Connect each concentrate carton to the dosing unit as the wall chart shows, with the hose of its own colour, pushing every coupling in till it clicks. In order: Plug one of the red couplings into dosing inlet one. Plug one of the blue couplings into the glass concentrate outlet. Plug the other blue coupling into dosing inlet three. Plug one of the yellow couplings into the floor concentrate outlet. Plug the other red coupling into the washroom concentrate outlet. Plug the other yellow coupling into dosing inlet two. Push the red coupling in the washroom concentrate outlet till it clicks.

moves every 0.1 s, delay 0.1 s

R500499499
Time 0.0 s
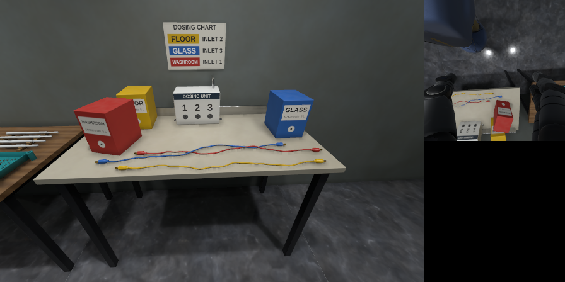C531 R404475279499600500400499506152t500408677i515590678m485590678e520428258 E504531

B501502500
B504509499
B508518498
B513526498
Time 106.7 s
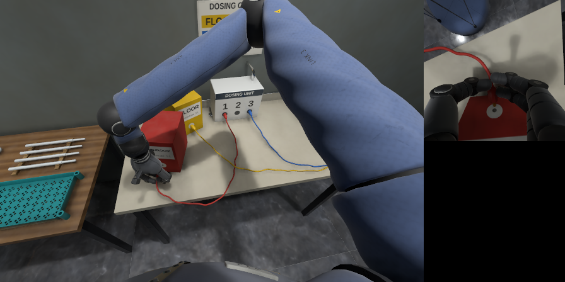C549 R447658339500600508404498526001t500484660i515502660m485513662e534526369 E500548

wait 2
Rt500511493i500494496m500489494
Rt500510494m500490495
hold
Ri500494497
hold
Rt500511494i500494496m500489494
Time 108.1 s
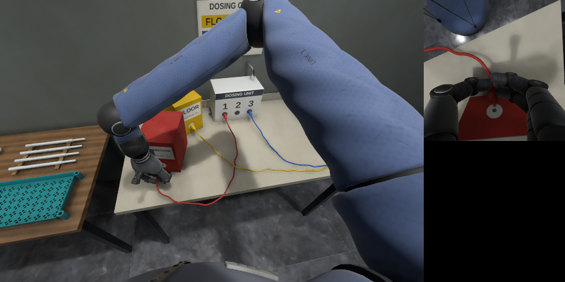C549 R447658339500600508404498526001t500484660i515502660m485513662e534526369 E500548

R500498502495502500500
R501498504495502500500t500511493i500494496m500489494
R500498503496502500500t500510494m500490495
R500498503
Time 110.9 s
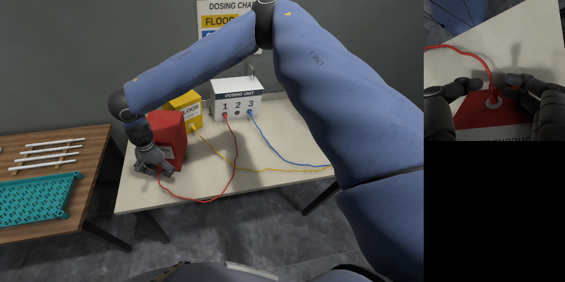C548 R447658347500600500404500529041t500466660i515530660m485529660e541527371 E500548

Rt500502499m500507500
Rm500503500
Rm500501500
Rm500499500
R499498500m500497500
Rm500496501
R500495498m500496501
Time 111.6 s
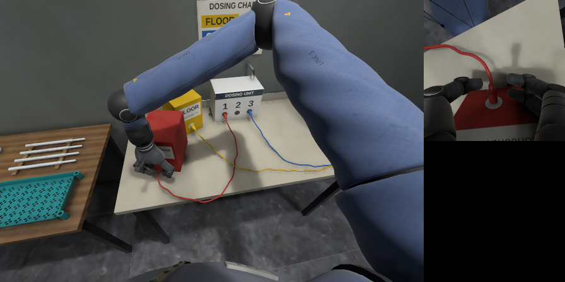C549 R447658347501600500404500529045t500467659i515532660m485537659e540527371 E500548

R501489495m500496501
R505484492500502500500
R512481489500503500500m500498500
R523481487500504500500e522487500
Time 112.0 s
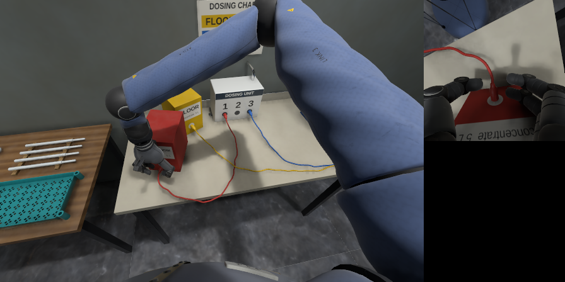C549 R448654345500600500405500530042t500467659i515532660m485532660e542525370 E500548

R534484487500505500500e532488501
R542488489500506500500e539492501
R547492492500508500500e546495501
R550495493499508499500e549498500
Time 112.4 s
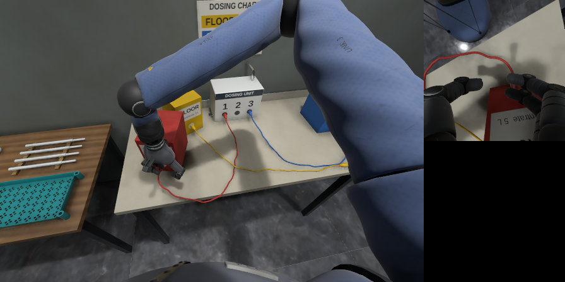C548 R462647340500600501407499537042t500467659i515532660m485532660e555520371 E500548

R551498494499508499500e549499498
R551499495500509499500
R551500496500509499500
R552501498499508499500
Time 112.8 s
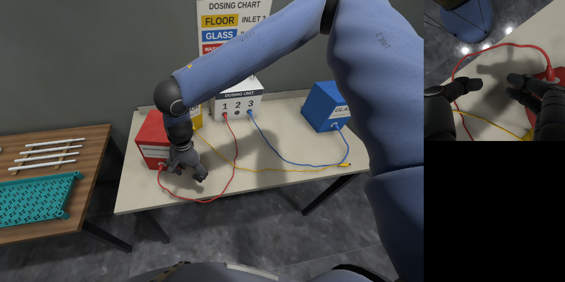C549 R487646337500600501414499550042t500467659i515532660m485532660e582519369 E500548

R552501499499508499500e556501489
R551500500500508499500e555499486
R550500501500508499500e555500483
R551500502500509499500e557501479
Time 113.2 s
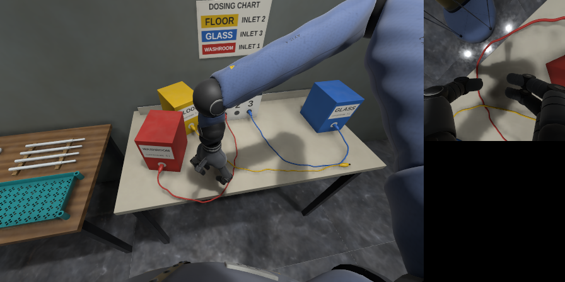C549 R507647337500600501420499560042t500467659i515532660m485532660e601519365 E500548

R552500503500509499500
R539500502500507499500
R518500501
hold
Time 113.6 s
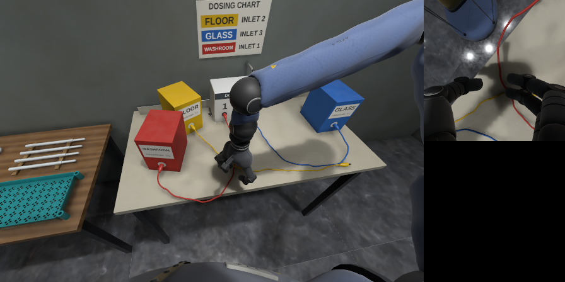C548 R528647339499600501428499569042t500467659i515532660m485532660e624520356 E500548

hold
hold
R522500501500504499500
R544500504500507499500e551504472
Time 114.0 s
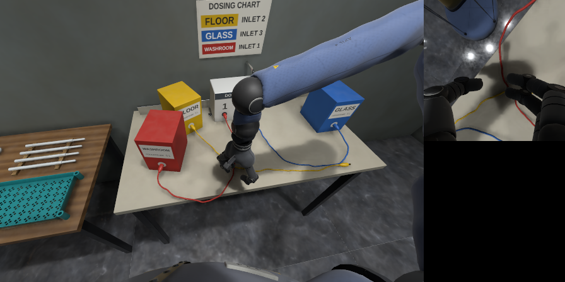C549 R529648339501600501428500569042t500467659i515532660m485532660e625520356 E500548

R553500506501508500500e560504463
R552500507501509500500e557506460
R549500508500509500500e554507458
R549501508500509499500e550508457
